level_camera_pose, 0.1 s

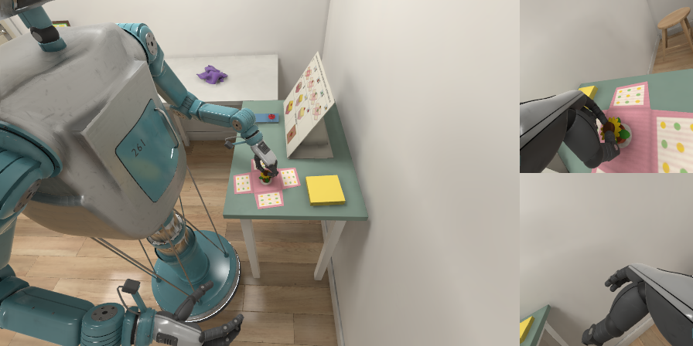R -115 570 130, 64 42 65, 71 0 -70, 85, tips 15 -3 124, 21 97 125, 4 97 125. L -12 679 595, 0 100 -1, -79 0 62, 7, tips 17 -31 107, 18 -61 108, 6 -44 65. Base. Camera 715, -4 75 66, 100 6 0
R471642282564542565571500430085t500500500i500500500m500500500 L497670399500600499421500562007t500500500i500500500m500500500 B500500500

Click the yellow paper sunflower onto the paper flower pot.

Rm500499500 L497671399500600500422500562000t500498498i501506497m500500501
